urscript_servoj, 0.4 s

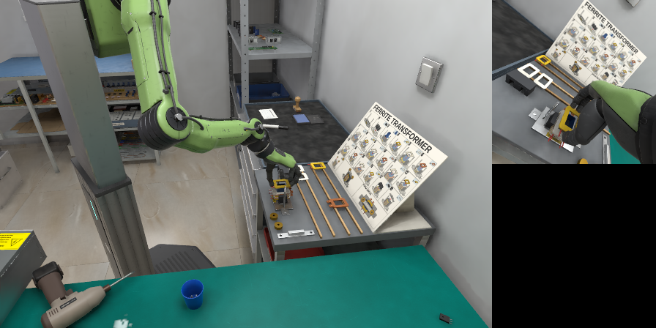R joints -28 39 103 -49 59, 326 -414 926, -1 -5 -100, 84 -54 2, 47, tips 15 15 125, 24 77 125, 6 77 125, -10 39 61. Torso joints 934. Base. Camera -284 -960 1519, 54 64 -54, 76 -65 -1
servoj([-0.4967, 0.6775, 1.7990, -0.8512, 1.0299])
rq_move(129)
set_thumb([0.015, 0.015, 0.125])
set_index([0.024, 0.077, 0.125])
set_middle([0.006, 0.077, 0.125])
set_ring([-0.010, 0.039, 0.061])
set_torso([0.934])
set_base([0.000, 0.000, 0.0000])

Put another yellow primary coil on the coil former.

servoj([-0.4867, 0.6585, 1.7681, -0.8213, 1.0168])
rq_move(168)
set_thumb([0.016, 0.027, 0.123])
set_index([0.023, 0.071, 0.124])
set_middle([0.006, 0.071, 0.124])
